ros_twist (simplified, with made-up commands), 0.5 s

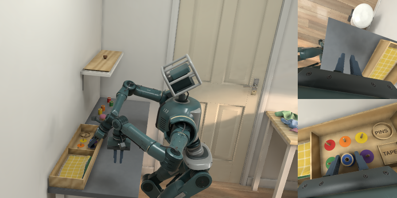R 554 40 815, 57 -5 -82, -8 -100 0, 44. L 369 366 914, 0 1 -100, 100 1 0, 17. Base. Camera 314 1636 1752, -5 -93 -36, -100 2 9

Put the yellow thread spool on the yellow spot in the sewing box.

right_twist: {linear: {x: 0.000, y: 0.000, z: 0.037}, angular: {x: 0.00, y: 0.00, z: 0.00}}
right_gripper: {position: 0.044}
left_twist: {linear: {x: 0.000, y: 0.000, z: 0.000}, angular: {x: 0.00, y: 0.00, z: 0.00}}
left_gripper: {position: 0.017}
cmd_vel: {linear: {x: 0.000, y: 0.000}, angular: {z: 0.000}}
